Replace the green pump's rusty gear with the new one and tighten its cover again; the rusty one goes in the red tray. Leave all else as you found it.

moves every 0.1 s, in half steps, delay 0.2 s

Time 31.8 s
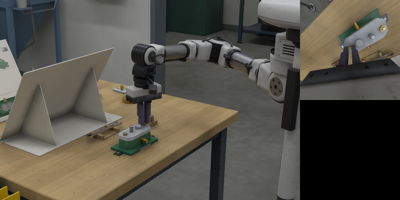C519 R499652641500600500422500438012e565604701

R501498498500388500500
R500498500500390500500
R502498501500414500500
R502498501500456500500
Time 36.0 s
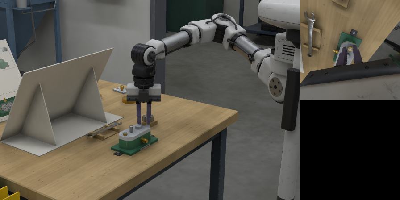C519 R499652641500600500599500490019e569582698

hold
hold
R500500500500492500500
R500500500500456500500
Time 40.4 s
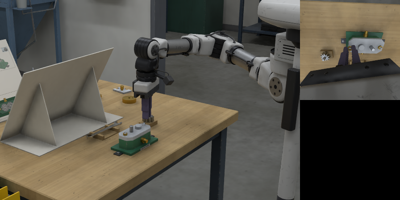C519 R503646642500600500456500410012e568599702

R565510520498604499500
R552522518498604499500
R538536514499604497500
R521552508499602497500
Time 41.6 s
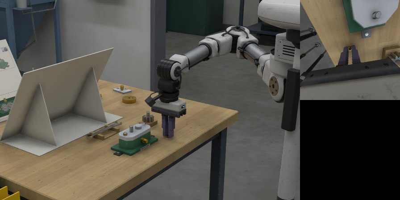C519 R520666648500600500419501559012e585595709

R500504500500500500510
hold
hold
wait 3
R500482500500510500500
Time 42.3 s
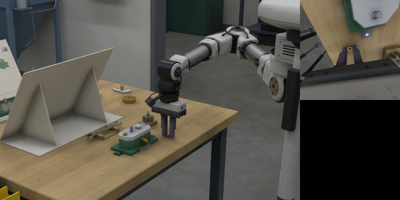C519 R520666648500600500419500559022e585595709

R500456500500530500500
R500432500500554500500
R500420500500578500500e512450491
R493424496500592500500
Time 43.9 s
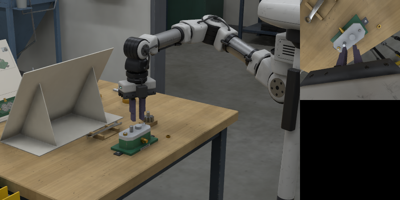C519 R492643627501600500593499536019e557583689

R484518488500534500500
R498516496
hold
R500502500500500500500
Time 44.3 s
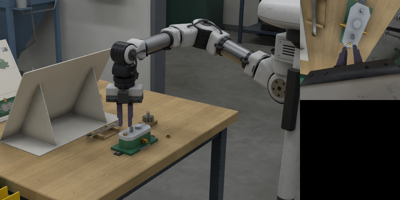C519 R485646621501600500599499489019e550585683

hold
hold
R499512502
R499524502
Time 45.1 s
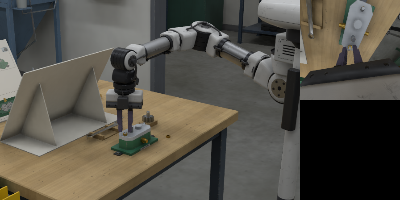C519 R485651621500600500599500489019e549587683

R500500500
R500500500499500502481
hold
hold
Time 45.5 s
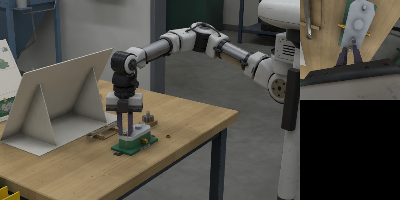C519 R484653621500600500599500489019e549588684

hold
R500498500500494500500
R500498500500456500500
R500498500502416501500
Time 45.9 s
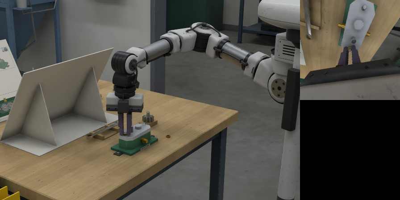C519 R485653621500600500599500489012e549588684

R500498500502394501500
R498498499502392501500
R498498499501390503500
R498498499499390502500
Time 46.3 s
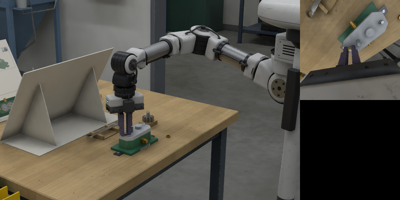C519 R485653621500600500588500547012e549590684

R498498499499390502500
R498498499499392502500
R498498499499392502500
R498498499499390502500
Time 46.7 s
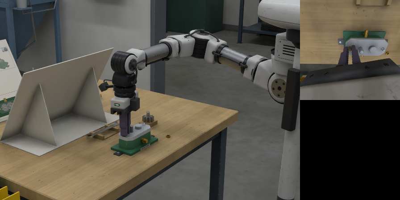C519 R485653621500600500529500596012e548594685

R498498499499390502500e498522503
R498498499499390502500
R498498499499390502500
R498498499499390502500
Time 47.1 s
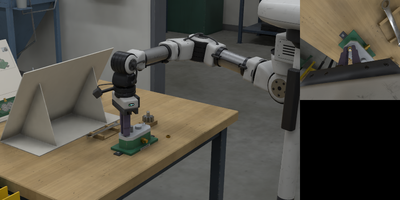C519 R485653621501600501452500588012e547597685

R498498499497390501500
R498498499497390501500
R498498499499392502500
R498498499499392502500
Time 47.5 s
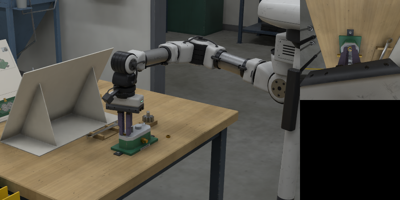C519 R485653621500600500404500527012e547600685

R498498499499390502500
R498498499500390500500
R498498499500390500500
R500498500499390502500
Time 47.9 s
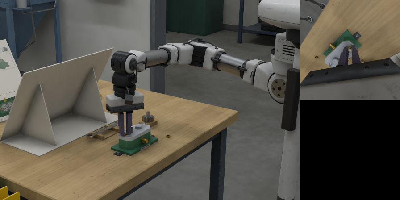C519 R485653621500600500413500450012e547602686

R500498500499390502500
R500498500499392502500
R500498500499392502500
R500498500501398503500e497514498
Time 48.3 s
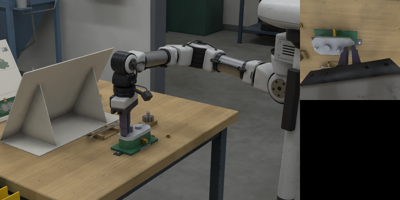C519 R485653621500600500475500403012e547604686

R500498500502434501500
R500498500500474500500
hold
hold
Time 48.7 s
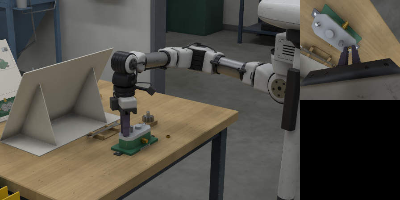C519 R485653621500600500532500405012e546606685

hold
hold
hold
R500496500
hold
hold
R500496500500500500510
R500496500500500500507
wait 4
R500502500500524500500
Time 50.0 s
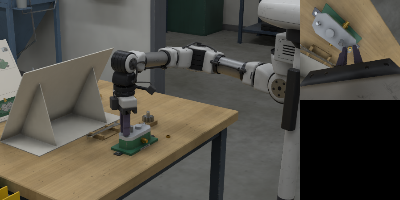C519 R484652621500600500532500405019e546606685

R500502500500566500500
R500500500500598500500
R500500500500610500500
R500500500498612499500
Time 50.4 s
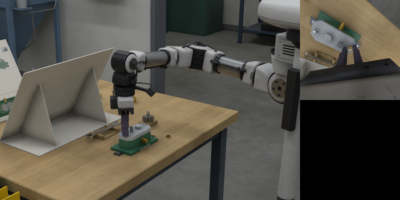C519 R484652621500600500502500400019e546606685

R500500500498612499500
R500500500498612499500
R500500500500610500500
R500500500501610498500e502496501
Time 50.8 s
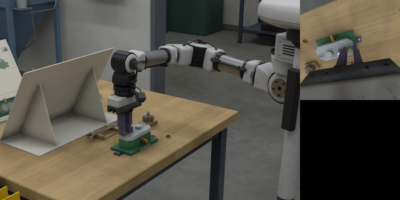C519 R484652621500600500429500429019e547603686

R500500500498610499500
R500500500498612499500
R500500500500612500500
R500498500500612500500
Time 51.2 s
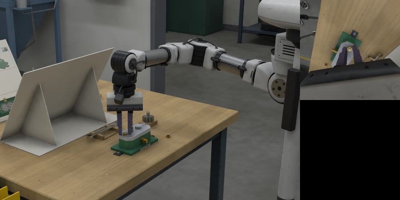C519 R484653621500600500400500501019e547602686

R500500500500610500500
R500500500498610499500
R500500500498610499500e499492497
R500500500501612498500
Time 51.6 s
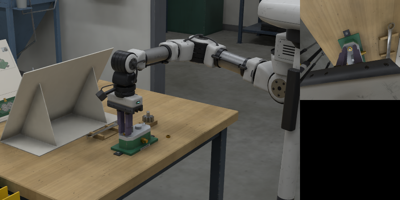C519 R484652621500600500432500573019e547599686

R500500500501612498500
R500500500500612500500
R500500500500610500500
R502500501500610500500
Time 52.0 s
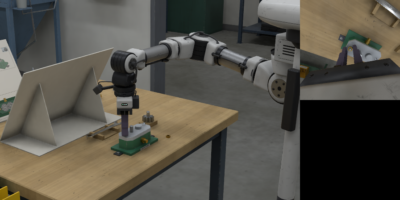C519 R484652621500600500506500600019e548596685

R500500500500612500500e503486499
R500500500498612499500
R500500500498610499500
R500500500500610500500
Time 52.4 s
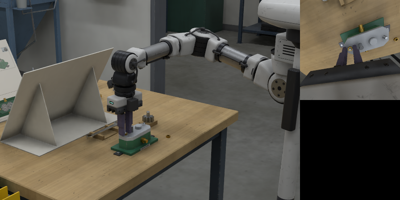C519 R484652621500600500576500565019e548592685

R500500500500612500500
R501500498498588499500
R500500500500544500500
hold
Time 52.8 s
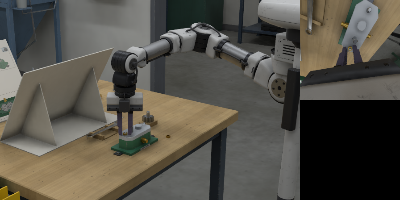C519 R484652621499600500600501492019e549588684

hold
R500500500498500499481
hold
R500500500500500500500
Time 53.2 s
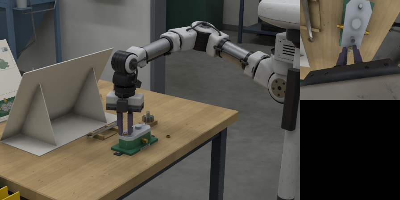C519 R484652621499600500598501481019e549587684

hold
hold
hold
R500498500500476500500
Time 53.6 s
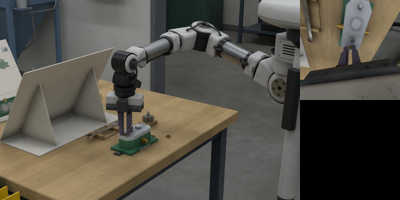C519 R485652621500600500598500481012e549587684

R500498500500432500500
R500498500500400500500
R500498500502390501500
R500498500501390503500
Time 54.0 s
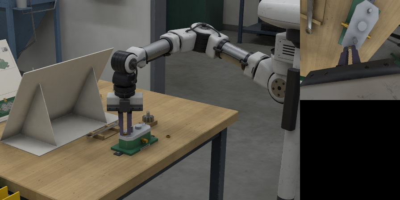C519 R485652621500600500599500512012e549588684

R498498499499390502500e497526505
R498498499499390502500
R498498499499388502500
R498498499499388502500
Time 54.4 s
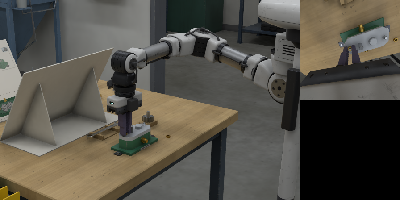C519 R485652621500600500561500580012e548592685

R498498499499390502500
R498498499499390502500
R498498499499388502500
R498498499499388502500
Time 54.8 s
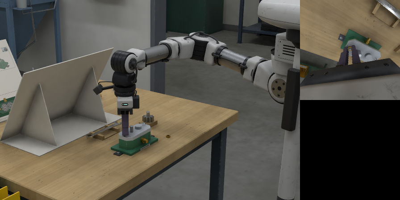C519 R485652621501600500485500599012e548596685

R498498499499388502500
R498498499499390502500
R498498499499390502500
R498498499499388502500
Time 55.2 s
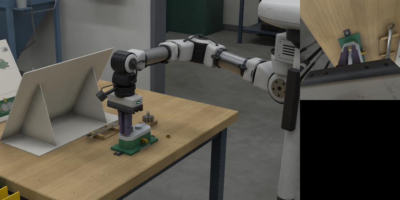C519 R485652621501600500418500557012e547599685

R498498499499388502500
R498498499499390502500
R498498499499390502500
R498498499499388502500e499518502
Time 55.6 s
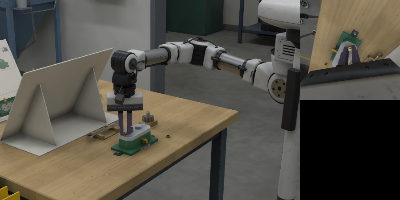C519 R485652621501600500402501481012e547601685

R498498499499388502500
R500498500499388502500
R500498500499390502500
R500498500499390502500
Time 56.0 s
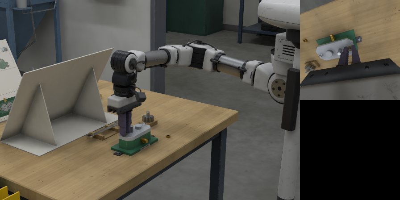C519 R484652621500600500446501416012e546604685

R500498500499388502500
R500498500500412500500
R500498500500456500500
hold
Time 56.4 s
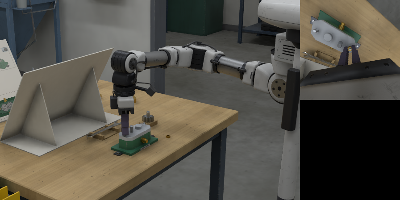C519 R484652621500600500522500402012e546605685

hold
R500498500500500500510
R500498500500500500507
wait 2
R500500500500508500500
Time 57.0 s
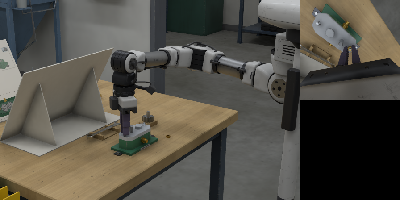C519 R484652621500600500532500405012e546606685

R500502500500544500500
R500502500500584500500
R500500500500606500500e500498500
R500498500500612500500
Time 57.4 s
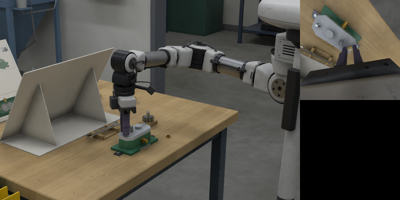C519 R484652621500600500520500402019e546605685

R500500500498612499500
R500500500498610499500
R500500500500610500500
R500500500500612500500
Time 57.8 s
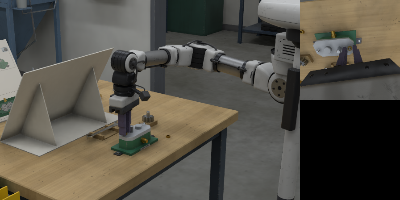C519 R484652621500600500445500416019e547604685

R500500500498612499500
R500500500498612499500
R500500500500610500500e502496501
R500500500501610498500
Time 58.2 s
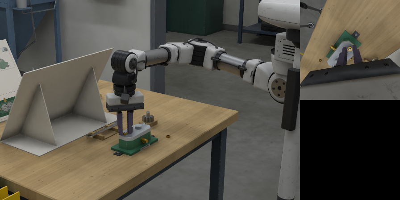C519 R484652621500600500402500482019e547602686

R500500500498612499500
R500500500500612500500
R502500501500610500500
R500500500500610500500
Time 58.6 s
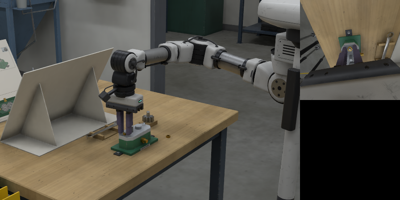C519 R484652621500600500419500558019e547600685

R500500500498612499500
R500500500498612499500
R500500500500610500500
R500498500501610498500e503488499
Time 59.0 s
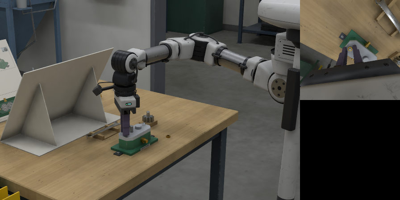C519 R484652621500600500486500599019e548596685

R500500500499612497500
R500500500498612499500
R500500500500610500500
R500500500500610500500
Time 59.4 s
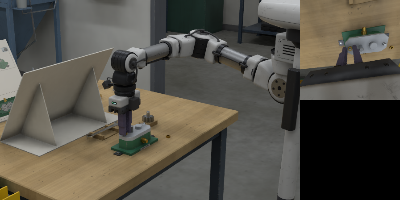C519 R484652621500600500561500579019e548594685

R500500500500612500500
R500500500501604498500
R500498500499566497500
R500500500500526500500
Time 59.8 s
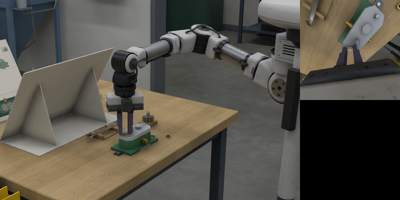C519 R484652621499600500599501510019e549589684

hold
R500500500500500500481
hold
hold
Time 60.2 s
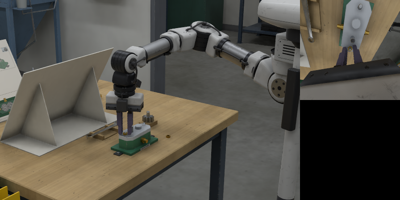C519 R484652621500600501598500480019e549587683

hold
hold
hold
R500500500500492500500
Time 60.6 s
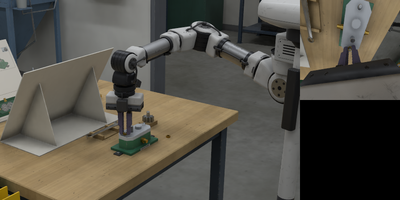C519 R485652621500600500598500481012e549587683

R500500500500454500500
R500500500499414502500
R498500499499394502500e496528507
R498500499500390500500
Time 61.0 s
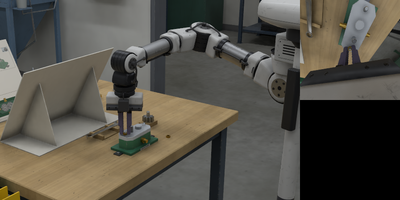C519 R485652621500600500600500502012e549587684

R498500499499390502500
R498500499499388502500
R500500500501388503500
R498500499499388502500
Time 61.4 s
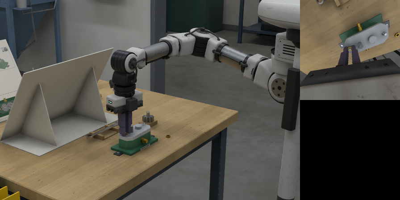C519 R485652621500600500568500573012e548592685

R498500499499390502500
R498500499499390502500
R498500499499388502500
R498500499499388502500
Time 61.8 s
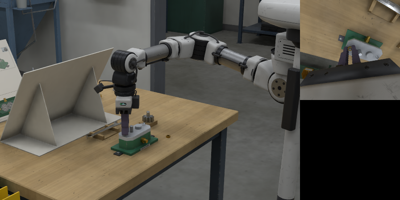C519 R485652621500600500495500600012e548596685

R498500499499390502500
R498500499499390502500
R498500499499388502500e497520501
R498500499499388502500
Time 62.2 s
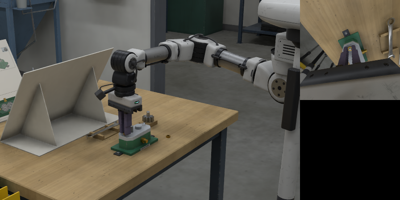C519 R485652621501600500424500565012e547598685

R498500499499388502500
R498500499499390502500
R498500499499390502500
R498498499499388502500
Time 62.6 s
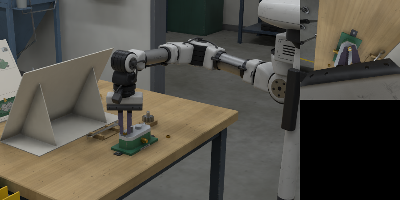C519 R485652621500600500400500490012e547602685

R498498499499388502500
R498498499499388502500
R498498499499390502500
R500498500499390502500
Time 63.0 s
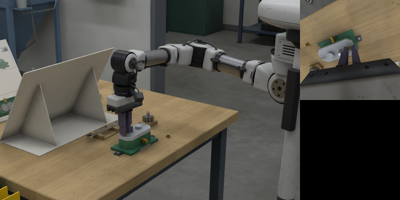C519 R485652621501600500438501422012e547603685

R500498500499388502500
R500498500499396502500
R500500500499434502500
R500500500500474500500
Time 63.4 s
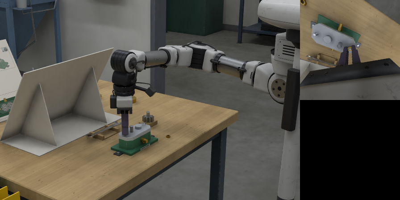C519 R485652621501600500513500401012e546605685

hold
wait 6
R500502500500500500510
R500502500500500500507
hold
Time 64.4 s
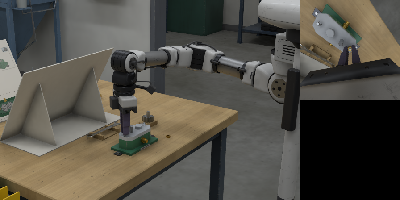C519 R485652621500600500533500405012e546605685

hold
R500500500500524500500e498508499
R500498500500566500500
R500500500500598500500
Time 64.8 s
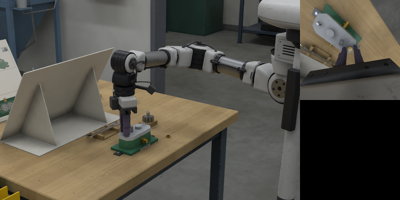C519 R485652621501600500531500405019e546605685

R500500500500610500500
R500500500500612500500
R500500500500612500500
R500500500500612500500
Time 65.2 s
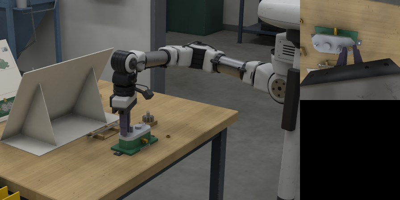C519 R485652621500600500463500407019e546605685

R500500500498610499500
R500500500498610499500e502494501
R500500500500612500500
R500500500500612500500
